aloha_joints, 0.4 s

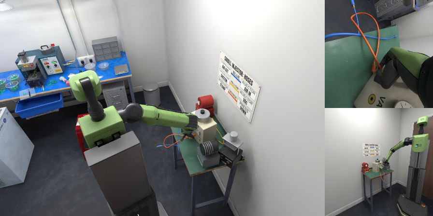R joints -47 59 78 -19 35, 163 -630 840, -24 -55 -80, 96 -2 -28, 0, tips 19 37 104, 20 51 104, 7 45 63, -10 43 56. Torso joints 859. Base. Camera -751 49 2131, 69 -33 -65, -49 -87 -7
[-0.828, 1.032, 1.362, -0.336, 0.603, 0.00, 0.019, 0.037, 0.104, 0.020, 0.051, 0.104, 0.007, 0.045, 0.063, -0.010, 0.043, 0.056, 0.859, 0.000, 0.000, 0.000]

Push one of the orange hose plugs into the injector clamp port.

[-0.826, 1.045, 1.362, -0.355, 0.604, 0.00, 0.021, 0.059, 0.091, 0.023, 0.033, 0.093, 0.007, 0.044, 0.063, -0.010, 0.043, 0.056, 0.860, 0.000, 0.000, 0.000]
